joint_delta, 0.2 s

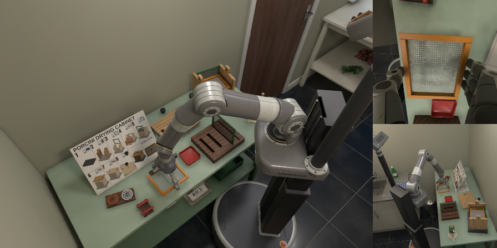R joints -21 57 -13 103 21 26 25, 577 92 65, 2 -1 -100, 72 -69 2, 142, tips 0 -85 177, 30 81 179, 0 81 179, -30 80 178. Torso joints 982. Base. Camera 371 781 1357, 9 -63 -77, -99 -13 -1

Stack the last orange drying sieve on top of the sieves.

R527449506563503470477485t500527505i500485503m500485503r500486503 B500500500
